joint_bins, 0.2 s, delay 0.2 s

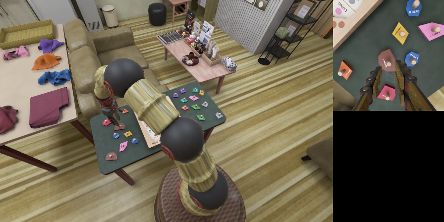R joints -16 35 26 79 0 39 -29, 649 184 94, 0 0 -100, -71 71 0, 28. Torso joints 287. Base. Camera 42 159 966, 48 -29 -83, -50 -87 1

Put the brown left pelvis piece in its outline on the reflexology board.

128 129 128 128 128 127 128 55 128 128 128 128
